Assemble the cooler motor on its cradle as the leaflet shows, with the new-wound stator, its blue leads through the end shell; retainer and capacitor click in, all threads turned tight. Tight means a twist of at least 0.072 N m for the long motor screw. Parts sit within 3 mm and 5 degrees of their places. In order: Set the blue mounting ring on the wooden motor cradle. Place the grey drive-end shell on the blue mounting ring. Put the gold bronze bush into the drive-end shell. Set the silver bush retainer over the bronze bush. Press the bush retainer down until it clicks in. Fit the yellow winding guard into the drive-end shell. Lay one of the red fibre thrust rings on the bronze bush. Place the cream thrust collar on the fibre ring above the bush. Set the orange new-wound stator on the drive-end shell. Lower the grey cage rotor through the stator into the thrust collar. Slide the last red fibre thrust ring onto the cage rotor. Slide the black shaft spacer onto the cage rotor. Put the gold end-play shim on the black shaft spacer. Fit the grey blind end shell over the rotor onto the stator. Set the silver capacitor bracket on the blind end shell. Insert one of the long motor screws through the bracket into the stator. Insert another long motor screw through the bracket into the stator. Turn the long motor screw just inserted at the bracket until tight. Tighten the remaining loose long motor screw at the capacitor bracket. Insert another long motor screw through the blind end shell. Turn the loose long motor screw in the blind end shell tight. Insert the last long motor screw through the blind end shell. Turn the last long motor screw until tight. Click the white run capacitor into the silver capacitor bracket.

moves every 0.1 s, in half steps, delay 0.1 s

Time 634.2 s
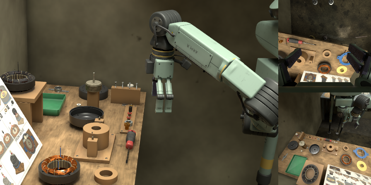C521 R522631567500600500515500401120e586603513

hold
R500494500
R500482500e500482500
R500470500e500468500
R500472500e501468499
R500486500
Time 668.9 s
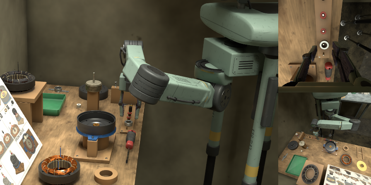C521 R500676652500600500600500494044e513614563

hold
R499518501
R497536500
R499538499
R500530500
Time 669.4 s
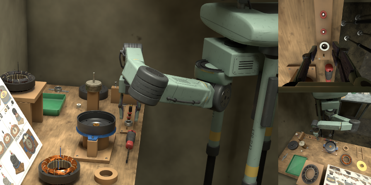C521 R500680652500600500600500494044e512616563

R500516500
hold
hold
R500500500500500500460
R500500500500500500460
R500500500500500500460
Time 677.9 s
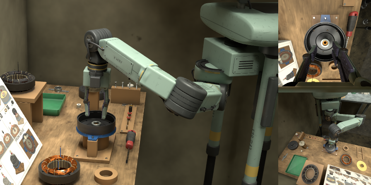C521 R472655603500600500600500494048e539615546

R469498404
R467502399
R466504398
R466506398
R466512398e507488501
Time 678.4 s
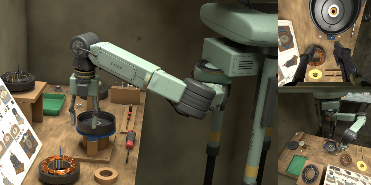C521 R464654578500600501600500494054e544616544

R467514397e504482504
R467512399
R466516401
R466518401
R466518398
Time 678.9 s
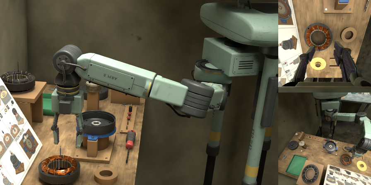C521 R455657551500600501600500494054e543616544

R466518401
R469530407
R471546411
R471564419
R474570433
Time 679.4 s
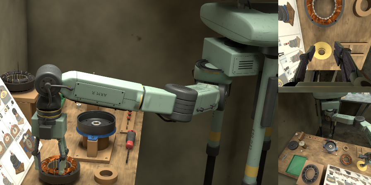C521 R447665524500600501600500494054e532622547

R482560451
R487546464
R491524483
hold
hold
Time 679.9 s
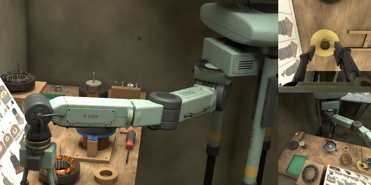C521 R443678512500600501600500494054e524629550

hold
hold
R501518499
R503534497
R501536499
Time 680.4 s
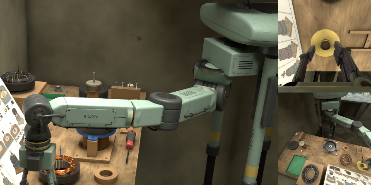C521 R443680512500600500600500494054e525629550

R500528500
R501516501
R500506500
hold
hold
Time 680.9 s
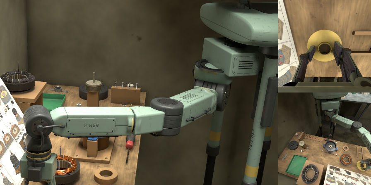C521 R443686512500600500600500494054e526632548

R499500501500500500460
R500500500500500500460
R500500500500500500460
R500500500500500500460
R500500500500500500460
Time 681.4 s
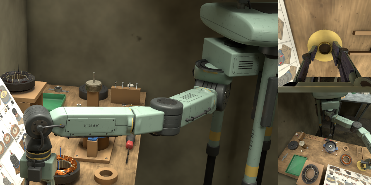C521 R443686512500600500600500494041e526632549

hold
hold
hold
hold
hold
R503476508
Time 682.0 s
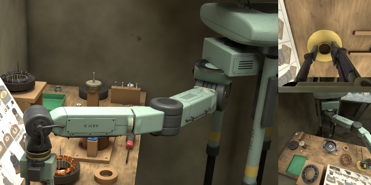C521 R443686512500600500600500494038e526632549

R507450520
R511426535
R516416547
R520416559
R521426568
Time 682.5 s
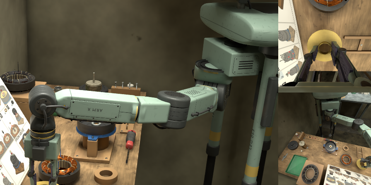C521 R445672519499600499600500494038e531625547

R526444581
R528462591
R531476599
R533482601
R531486599
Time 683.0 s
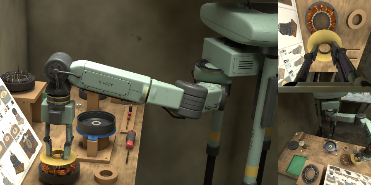C521 R452658541499600499600501494038e541617545

R531486599
R533486603
R533486601
R530490601
R530492601
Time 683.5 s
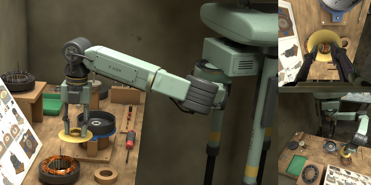C521 R461654568499600499600501494038e546612544

R533496603
R531498602
R530500598
R528500591
R520504567
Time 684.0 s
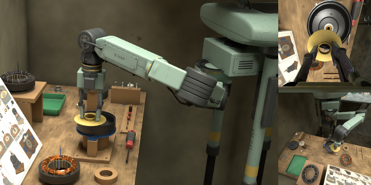C521 R469653595500600499600500494038e544608547

R513506542
R507506520
R500502506
hold
hold
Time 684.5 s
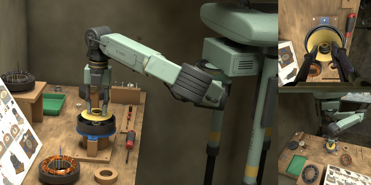C521 R473654605500600500600500494038e542607548

hold
R500512500
R500524500
R500532500
R501534499
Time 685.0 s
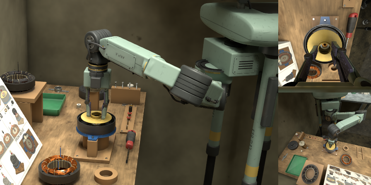C521 R473658606500600500600500494038e541608548

R501526499
R500516500
R501508501
hold
R500500500
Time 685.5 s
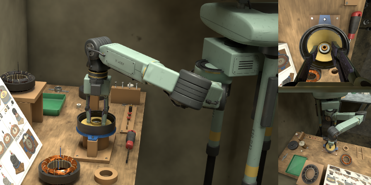C521 R473663605500600500600500494038e541610547

hold
hold
R500506500
R500512500
R500512500
R500508500
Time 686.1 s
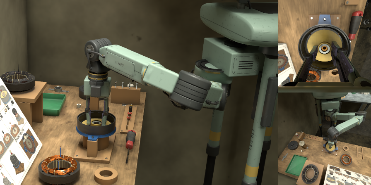C521 R473664605500600500600500494038e541611547

R500506500
hold
hold
R500500500500500500510
R500500500500500500509
hold
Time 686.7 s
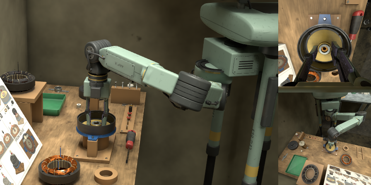C521 R473665605500600500600500494039e541611547

hold
hold
hold
R500474500
R502450507
R513446528
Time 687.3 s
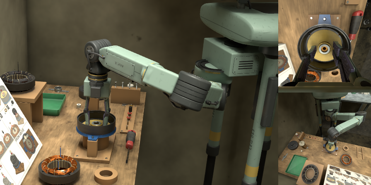C521 R473663605500600500600500494047e541611547

R525458550
R536476571e477486517
R542492587e458504516
R545506596
R544514594e446504526
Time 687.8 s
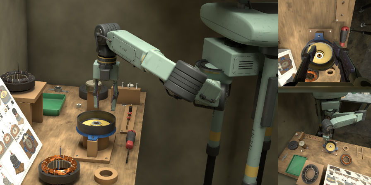C521 R480654621500600500600500494047e536606551

R542528590e437518527
R542542587e436518531
R540552583e429530536
R540558583e427530541
R537560580e436514550
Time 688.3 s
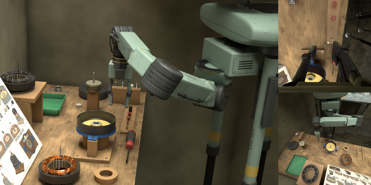C521 R491662645500600499600500494047e519609560

R536554573
R529544560
R520532543
R511518524
hold
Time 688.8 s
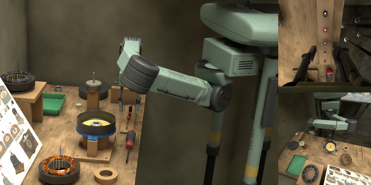C521 R500676663500600499600500494047e505610573

hold
hold
hold
R497514500500500500481
R497528500
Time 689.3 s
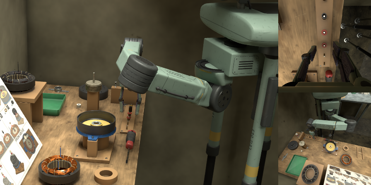C521 R500676663500600500600500494047e505610573

R497530500
R499524499
R500514500
hold
hold
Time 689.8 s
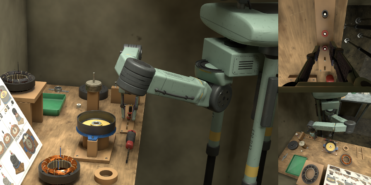C521 R500683663500600500600500494028e503613574

hold
R500500500500500500484
hold
hold
hold
hold
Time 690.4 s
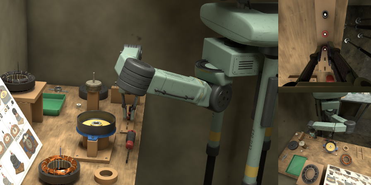C521 R500683663500600500600500494015e503613574

hold
R501500499500500500496
hold
R500500500
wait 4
R500480500
R497460494
R486452474
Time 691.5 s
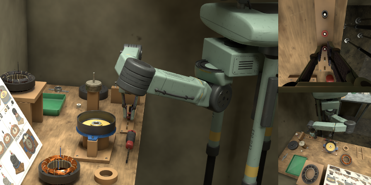C521 R500681663500600500600500494015e504612573

R475452450
R467448429
R461444418
R460442417
R461442418
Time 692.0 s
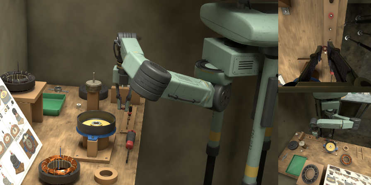C521 R493667649500600501600500494015e516611561

R463446422
R467454432
R474472446
R475488453
R469498439
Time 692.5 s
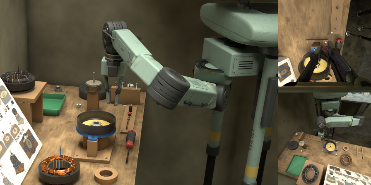C521 R484654630500600500600500494015e527613553

R461500418e544496478
R458502410e549490479
R461506418
R472520445
R483530468
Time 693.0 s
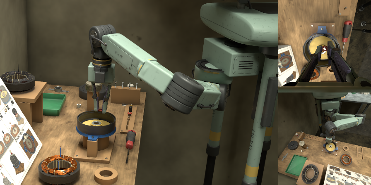C521 R475654610500600500600500494015e536614547

R494522489
hold
hold
hold
R500510500
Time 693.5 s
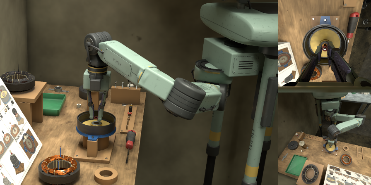C521 R472659606500600500600500494015e537617546

R500520500
R500522500
R500516500
hold
R500502500
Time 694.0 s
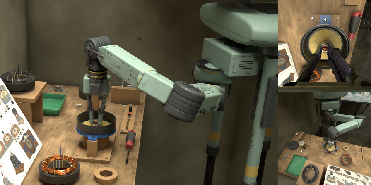C521 R472663606500600500600500494015e537619545

hold
hold
R500500500500500500510
R500500500500500500509
hold
hold
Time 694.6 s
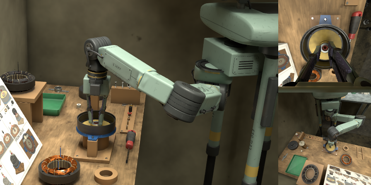C521 R472663606500600500600500494024e538619545

R500502500
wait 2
R499476504500498500504
R496454516500494500500
R489448542499484499500
R480458566498474496500
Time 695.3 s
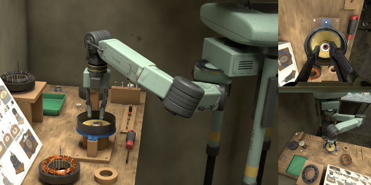C521 R472656608500600500600500497028e537616547

R473468586497464494500
R472478596497460494500
R472482602497458494500
R472482599497458497500e425486570
R472482599497458497500e427494574
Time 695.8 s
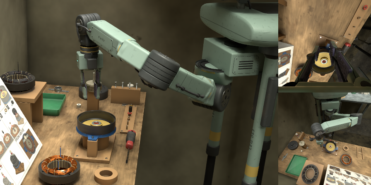C521 R465649632506600498595495532028e520603563

R470484598497458497500e436486582
R470482600494458497500e436496585
R472482599494458497500e439500590
R470486598494458497500
R470486598494458497500
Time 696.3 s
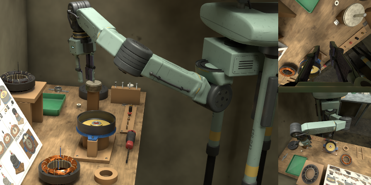C521 R456644659511599496574495567028e501601586

R470488600494458497500
R472494599494458497500
R472500596493460499500
R473510592493462499500
R480536569494472500500
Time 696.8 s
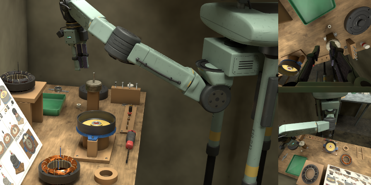C521 R449642686517598494543498590028e491600616

R486562542499482501500
R492586517500492503500
R496600504
R499604499
R499598499
